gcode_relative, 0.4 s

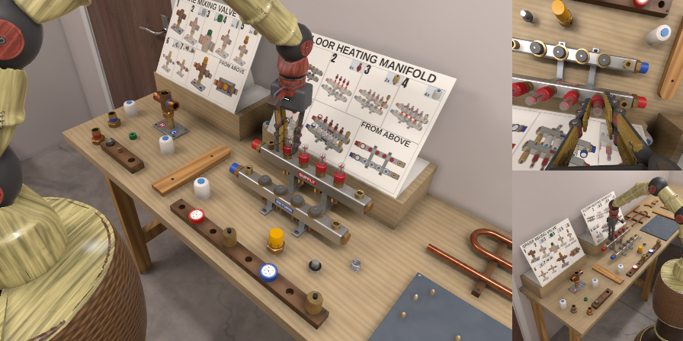R 592 -322 150, 0 -1 -100, 15 99 -1, 25. Base. Camera -201 -558 760, 70 29 -65, 38 -92 0

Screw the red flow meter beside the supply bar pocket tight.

G91 G1 X0.0 Y0.5 Z-0.1 A0.6 B0.2 C-51.0 S0.3
